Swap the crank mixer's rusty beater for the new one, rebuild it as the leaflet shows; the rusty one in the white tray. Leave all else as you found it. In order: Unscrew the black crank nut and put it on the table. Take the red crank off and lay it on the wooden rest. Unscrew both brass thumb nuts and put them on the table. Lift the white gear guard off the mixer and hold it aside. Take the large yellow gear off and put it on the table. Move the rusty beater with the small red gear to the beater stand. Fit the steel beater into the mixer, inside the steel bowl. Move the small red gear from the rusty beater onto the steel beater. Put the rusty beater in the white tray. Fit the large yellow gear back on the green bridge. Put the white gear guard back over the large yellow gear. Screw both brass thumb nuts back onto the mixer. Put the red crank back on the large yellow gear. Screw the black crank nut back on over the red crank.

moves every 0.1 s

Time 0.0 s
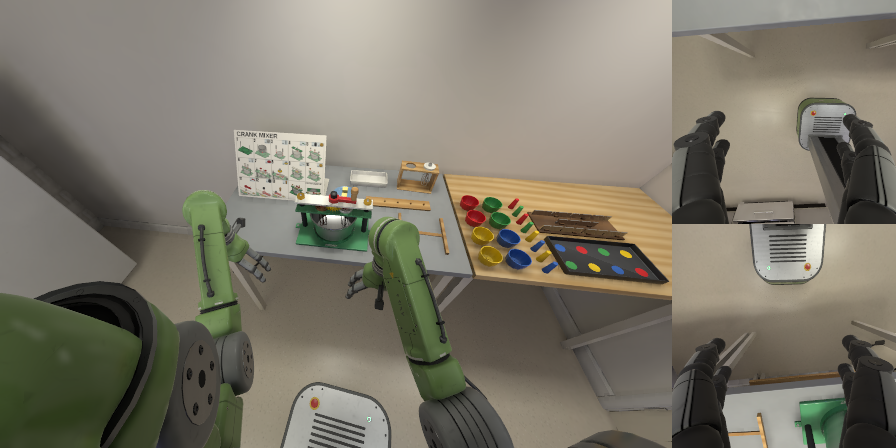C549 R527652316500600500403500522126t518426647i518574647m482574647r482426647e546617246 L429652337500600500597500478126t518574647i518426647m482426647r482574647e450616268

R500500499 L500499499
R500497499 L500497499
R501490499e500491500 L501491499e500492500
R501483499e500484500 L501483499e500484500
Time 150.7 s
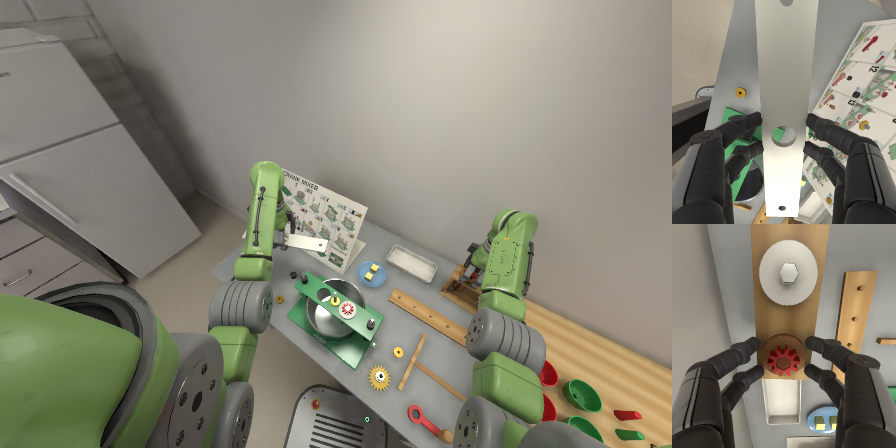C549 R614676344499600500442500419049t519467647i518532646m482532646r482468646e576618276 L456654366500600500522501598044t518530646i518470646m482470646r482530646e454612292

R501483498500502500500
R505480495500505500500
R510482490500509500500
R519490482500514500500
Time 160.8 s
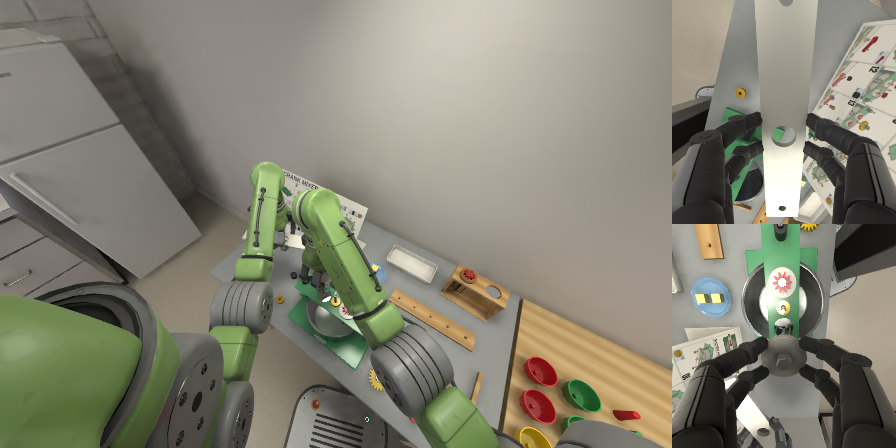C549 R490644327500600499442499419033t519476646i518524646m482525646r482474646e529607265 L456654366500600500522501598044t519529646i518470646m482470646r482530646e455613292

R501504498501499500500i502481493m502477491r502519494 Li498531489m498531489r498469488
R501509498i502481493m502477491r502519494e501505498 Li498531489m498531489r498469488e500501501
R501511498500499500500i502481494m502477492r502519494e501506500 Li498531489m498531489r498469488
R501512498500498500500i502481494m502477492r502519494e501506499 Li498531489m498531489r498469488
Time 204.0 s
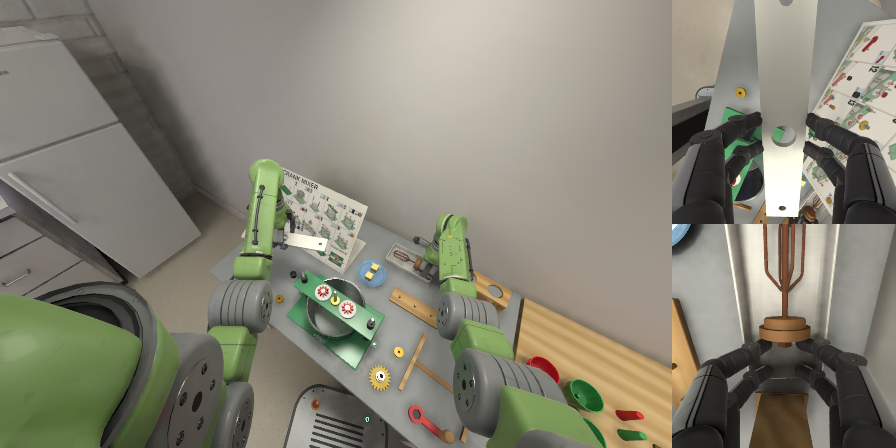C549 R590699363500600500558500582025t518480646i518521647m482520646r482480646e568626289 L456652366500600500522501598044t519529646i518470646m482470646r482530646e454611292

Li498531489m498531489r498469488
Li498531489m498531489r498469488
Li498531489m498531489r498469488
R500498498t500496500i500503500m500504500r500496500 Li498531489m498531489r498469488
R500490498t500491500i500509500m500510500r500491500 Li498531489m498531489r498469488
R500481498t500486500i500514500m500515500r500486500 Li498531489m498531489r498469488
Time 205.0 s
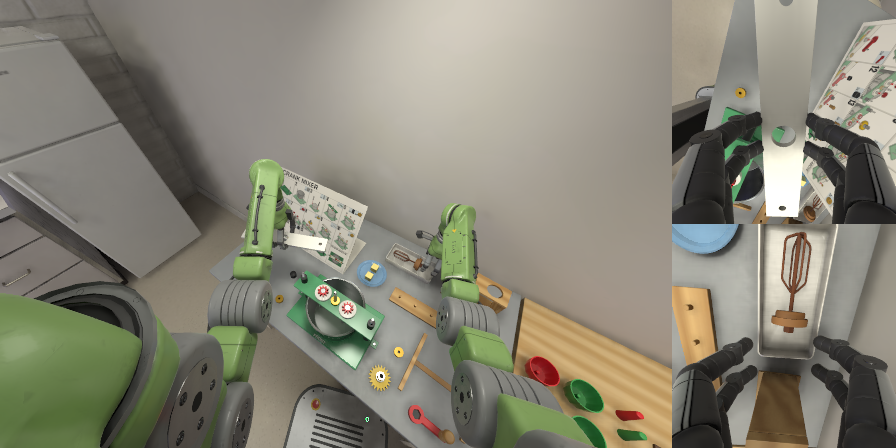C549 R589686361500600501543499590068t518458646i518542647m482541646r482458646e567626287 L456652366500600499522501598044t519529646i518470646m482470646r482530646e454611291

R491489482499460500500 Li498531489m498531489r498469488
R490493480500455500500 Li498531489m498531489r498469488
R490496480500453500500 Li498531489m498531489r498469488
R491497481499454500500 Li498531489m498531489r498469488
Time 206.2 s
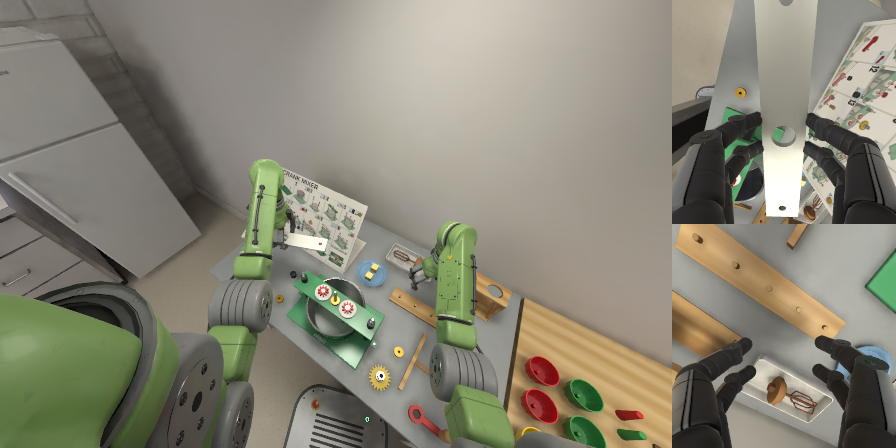C549 R578683339500600500400500492069t518457646i518543647m482542646r482458646e559633266 L456652366500600499522501598044t519529646i518470646m482470646r482530646e455611292

R493501481500453500500 Li498531489m498531489r498469488
R494501481499453500500 Li498531489m498531489r498469488
R498503481499455500500 Li498531489m498531489r498469488
R503506483500457500500 Li498531489m498531489r498469488
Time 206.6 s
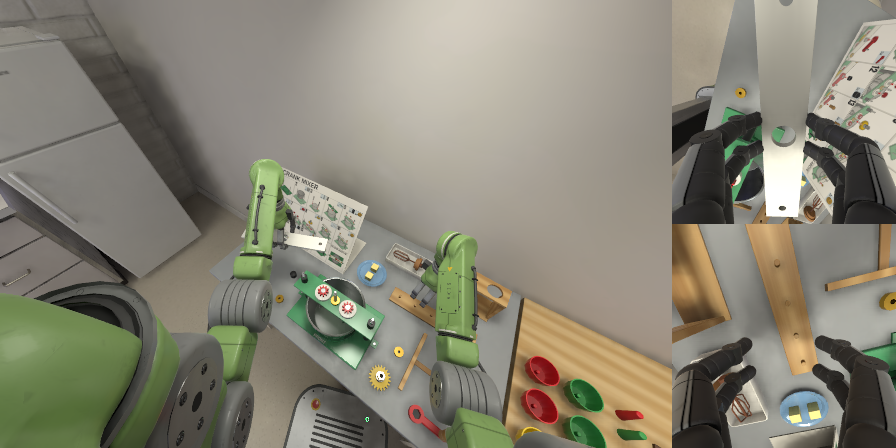C549 R576684331500600500429500429069t518457646i518543647m482542646r482458646e557633258 L456652366500600499522501598044t519529646i518470646m482470646r482530646e455611292

R511507492500458500500 Li498531489m498531489r498469488
R516507501500460500500 Li498531489m498531489r498469488
R514505505500470500500 Li498531489m498531489r498469488
R509503504500482500500 Li498531489m498531489r498469488
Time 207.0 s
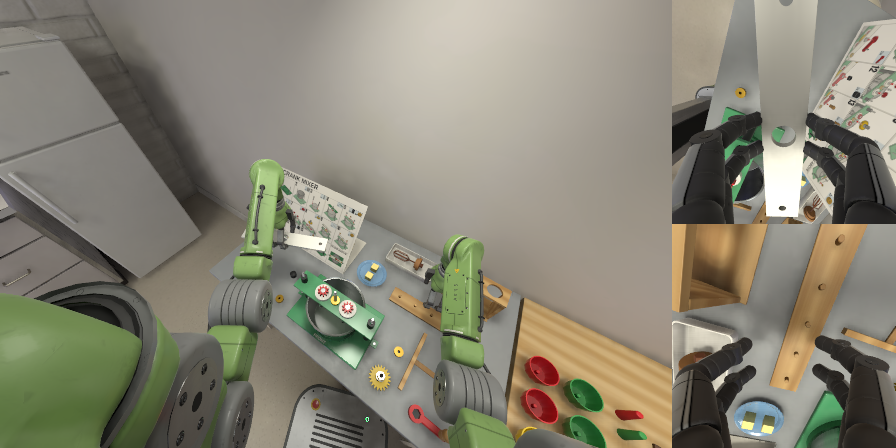C549 R582687331500600499473499404069t518457646i518543647m482542646r482458646e558632258 L456652366500600500522501598044t519529646i518470646m482470646r482530646e454611292

R504501501500492500500 Li498531489m498531489r498469488
Li498531489m498531489r498469488
R500499499 Li498531489m498531489r498469488
Li498531489m498531489r498469488
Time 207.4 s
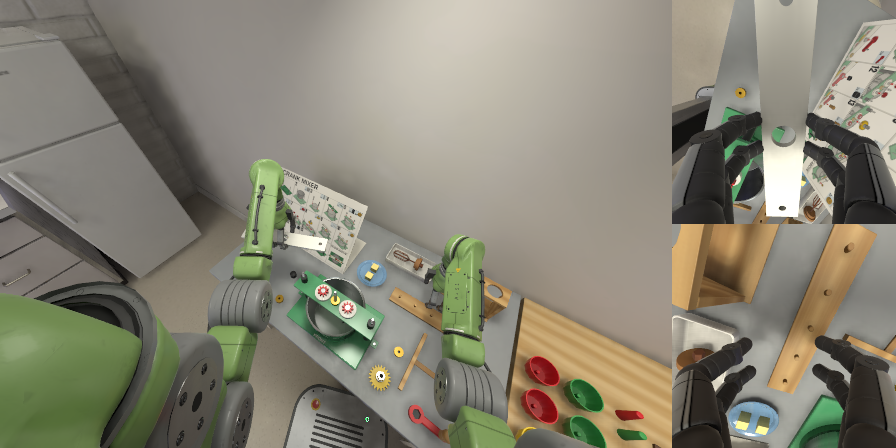C549 R582687332500600499477499403069t518457646i518543647m482542646r482458646e559631258 L456652366500600500522500598044t519529646i518470646m482470646r482530646e455611292

R500500499500500500500 Li498531489m498531489r498469488
Li498531489m498531489r498469488 B497505496
Li498531489m498531489r498469488 B491513488
Li498531489m498531489r498469488 B484523479
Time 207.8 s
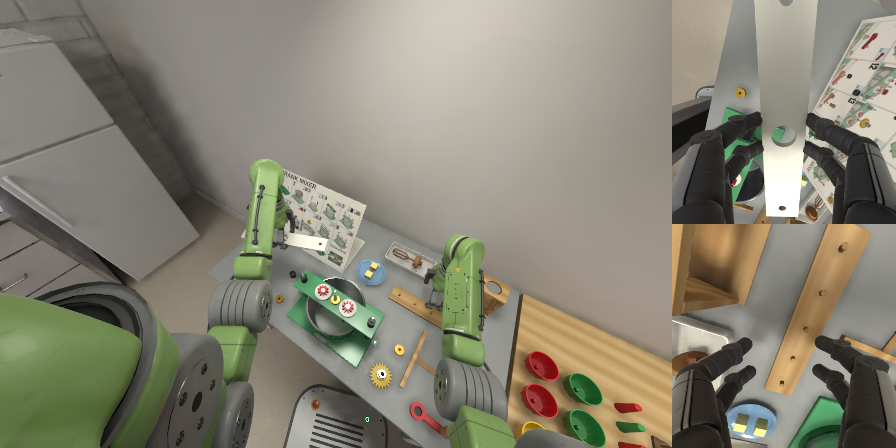C549 R581688331499600499478499403069t518457646i518543647m482542646r482458646e557631258 L455652365499600499522501598044t519529646i518470646m482470646r482530646e453611291

Li498531489m498531489r498469488 B479532473
Li498531489m498531489r498469488 B474541467
Li498531489m498531489r498469488 B471547461
Li498531489m498531489r498469488 B468551456
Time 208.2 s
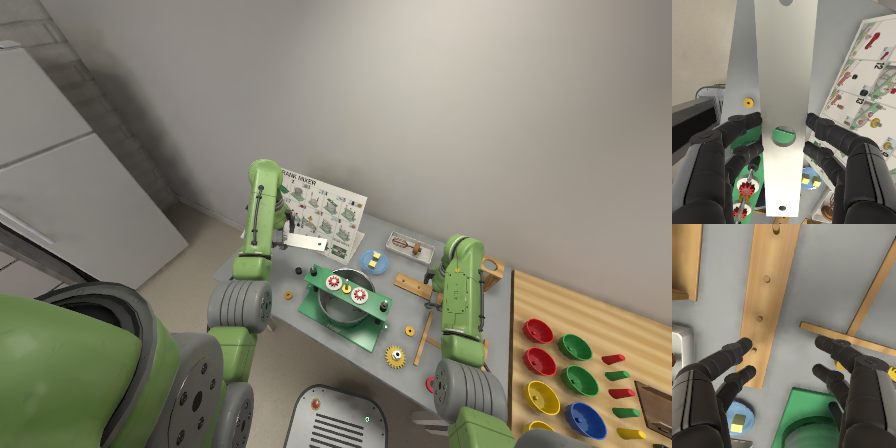C549 R582687332500600500478500403069t518457646i518543647m482542646r482458646e561631261 L455652366500600500522500598044t519529646i518470646m482470646r482530646e456611293

Li498531489m498531489r498469488 B467554454
R501500501 Li498531489m498531489r498469488 B466555453
Li498531489m498531489r498469488 B466554453
Li498531489m498531489r498469488 B468551455
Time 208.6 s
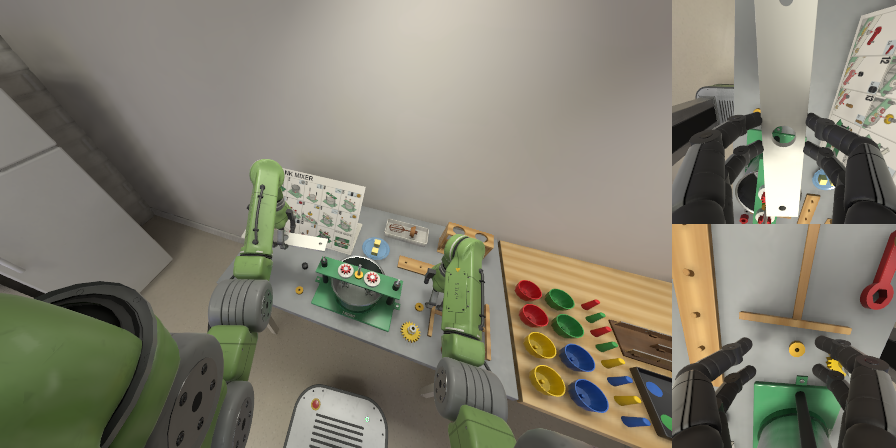C549 R583687332500600499478499403069t518457646i518543647m482542646r482458646e562631261 L456652366500600499522501598044t519529646i518470646m482470646r482530646e457611293

Li498531489m498531489r498469488 B470548459
Li498531489m498531489r498469488 B474542464
Li498531489m498531489r498469488 B478535470
Li498531489m498531489r498469488 B483526477
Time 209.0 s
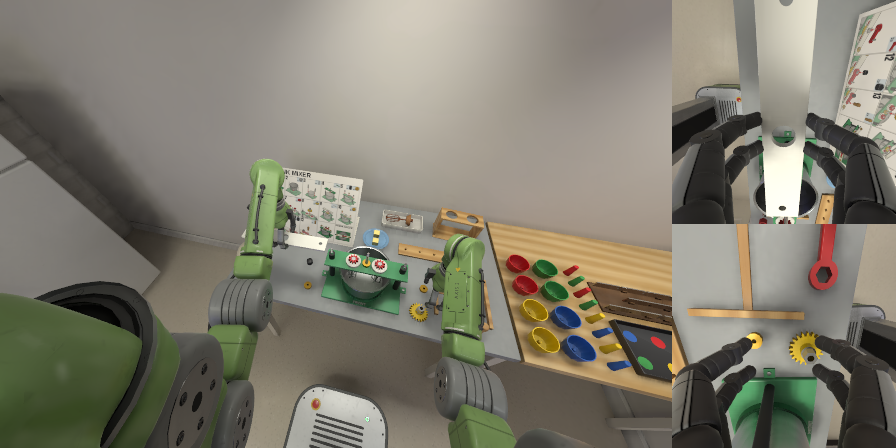C549 R583687332500600500477500403069t518457646i518543647m482542646r482458646e562631261 L457652367500600500522500598044t519529646i518470646m482470646r482530646e457611294

Li498531489m498531489r498469488 B489517485
Li498531489m498531489r498469488 B495508493
Li498531489m498531489r498469488
Li498531489m498531489r498469488
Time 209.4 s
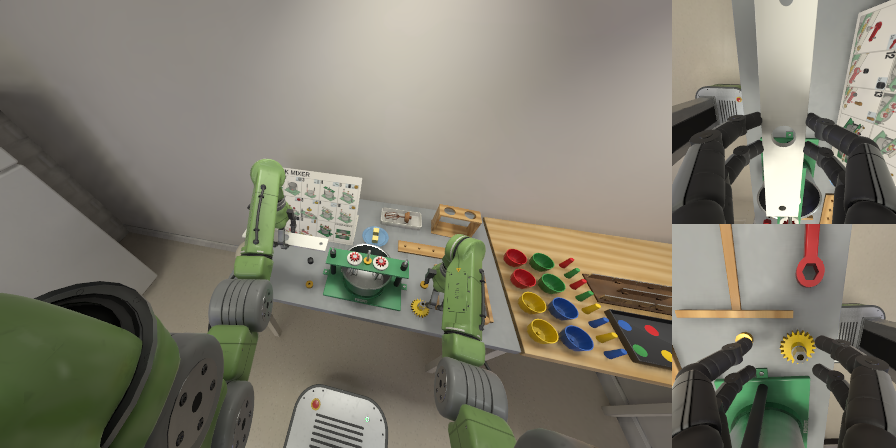C549 R583687332500600499477499403069t518457646i518543647m482542646r482458646e559631259 L457652366500600499522501598044t519529646i518470646m482470646r482530646e455611292

Li498531489m498531489r498469488
Li498531489m498531489r498469488
Li498531489m498531489r498469488
Li498531489m498531489r498469488
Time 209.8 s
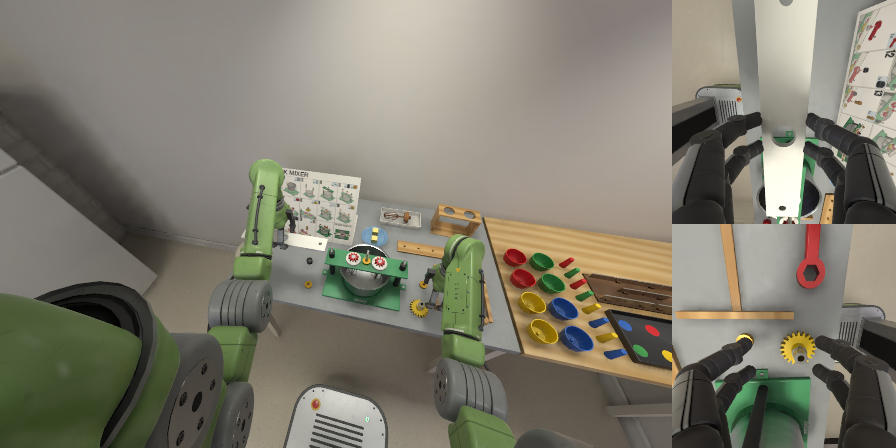C549 R582687332500600499478499403069t518457646i518543647m482542646r482458646e559631258 L456652366500600500522500598044t519529646i518470646m482470646r482530646e454611292

Li498531489m498531489r498469488
Li498531489m498531489r498469488
Li498531489m498531489r498469488
Li498531489m498531489r498469488
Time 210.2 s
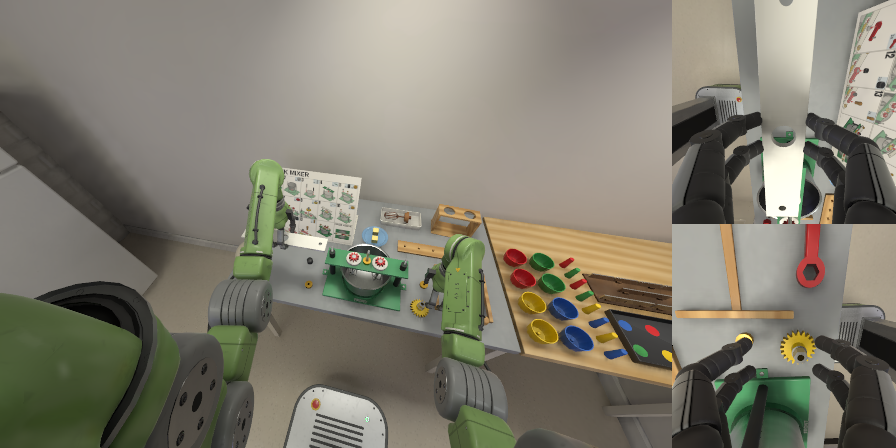C549 R582687332500600499478499403069t518457646i518543647m482542646r482458646e559631259 L456652366500600499522501598044t519529646i518470646m482470646r482530646e454611292

R496506496 Li498531489m498531489r498469488
R490514492 Li498531489m498531489r498469488
R487520489 Li498531489m498531489r498469488
R486523488501499500500 Li498531489m498531489r498469488
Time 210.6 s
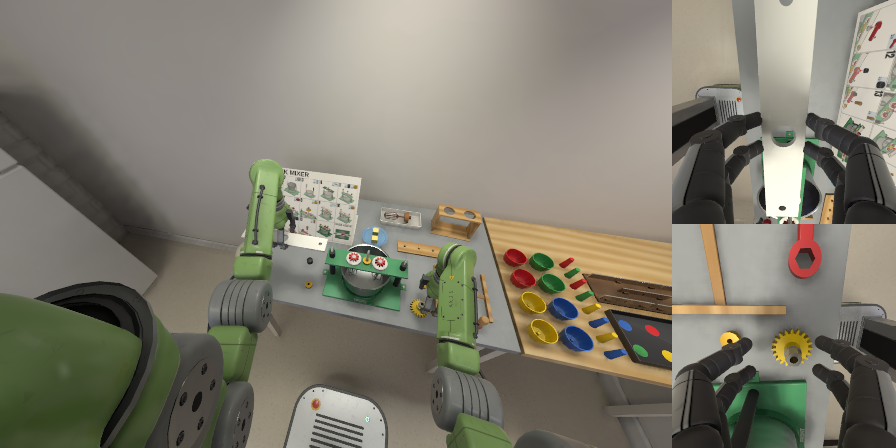C549 R579693329500600499477499403069t518457646i518543647m482542646r482458646e557634255 L456652366500600500522501598044t519529646i518470646m482470646r482530646e455611292

R489519491 Li498531489m498531489r498469488
R494511494 Li498531489m498531489r498469488
R498504498 Li498531489m498531489r498469488
R499501499 Li498531489m498531489r498469488
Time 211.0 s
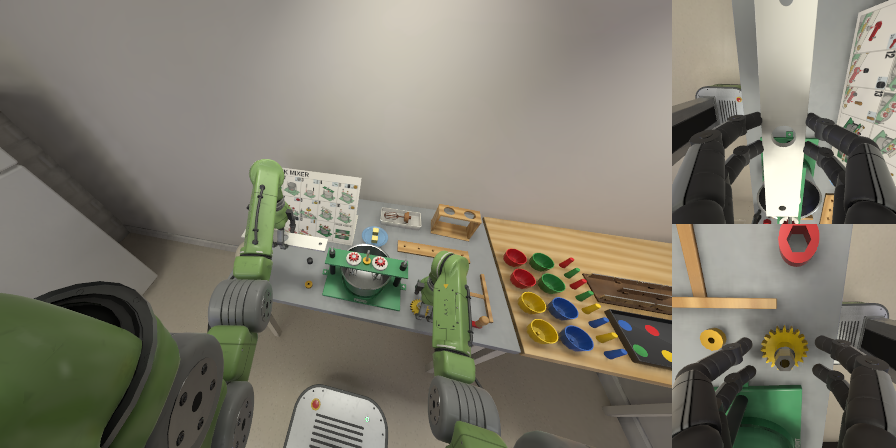C549 R576699327500600500478500402069t518457646i518543647m482542646r482458646e556636252 L456652366500600500522501598044t519529646i518470646m482470646r482530646e455611292

Li498531489m498531489r498469488
Li498531489m498531489r498469488
Li498531489m498531489r498469488
Li498531489m498531489r498469488
Li498531489m498531489r498469488
Li498531489m498531489r498469488
R500500500 Li498531489m498531489r498469488
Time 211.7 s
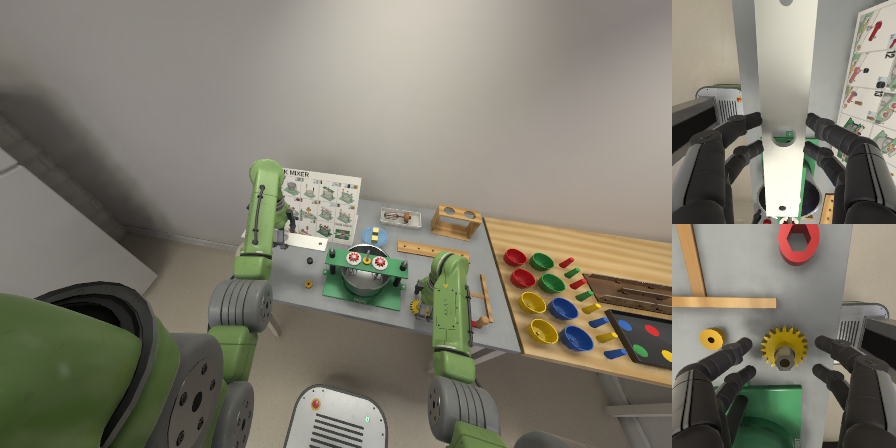C549 R576699327500600500478500402069t518457646i518543647m482542646r482458646e556636252 L456652366500600500522501598044t519529646i518470646m482470646r482530646e455611292

Li498531489m498531489r498469488
Li498531489m498531489r498469488
Li498531489m498531489r498469488
Li498531489m498531489r498469488
Li498531489m498531489r498469488
R500499499 Li498531489m498531489r498469488
Li498531489m498531489r498469488
Li498531489m498531489r498469488
Li498531489m498531489r498469488
Li498531489m498531489r498469488
R500502498 Li498531489m498531489r498469488
R499508498500501500500 Li498531489m498531489r498469488
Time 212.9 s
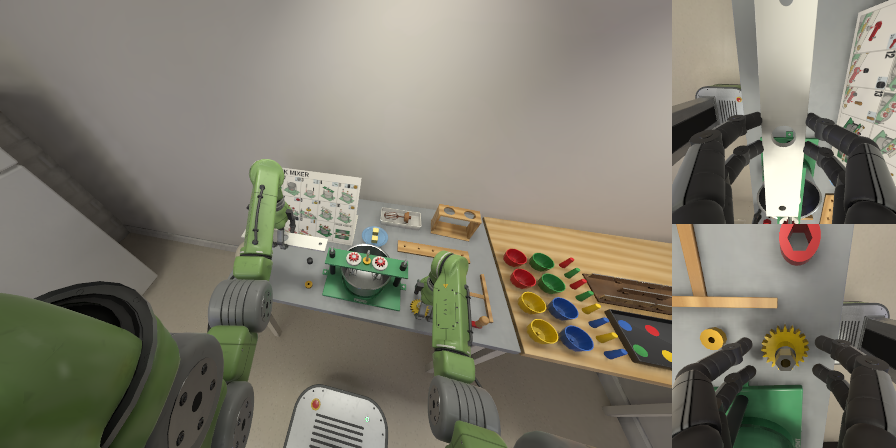C549 R576699327500600500478500402069t518457646i518543647m482542646r482458646e556637252 L456652366500600500522501598044t519529646i518470646m482470646r482530646e455611292

R499513498 Li498531489m498531489r498469488
R499514498500501500500 Li498531489m498531489r498469488
R500511499 Li498531489m498531489r498469488
R500505499 Li498531489m498531489r498469488
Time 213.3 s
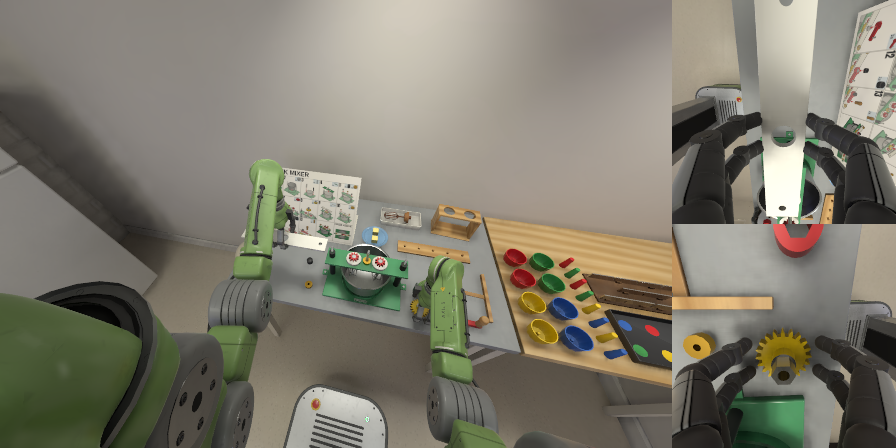C549 R575705327500600499477499403069t518457646i518543647m482542646r482458646e556638252 L456652366500600500522501598044t519529646i518470646m482470646r482530646e455611292

Li498531489m498531489r498469488
Li498531489m498531489r498469488
Li498531489m498531489r498469488
Rt500505500i500496500m500495500r500505500 Li498531489m498531489r498469488
R500500499t500510500i500490500m500490500r500510500 Li498531489m498531489r498469488
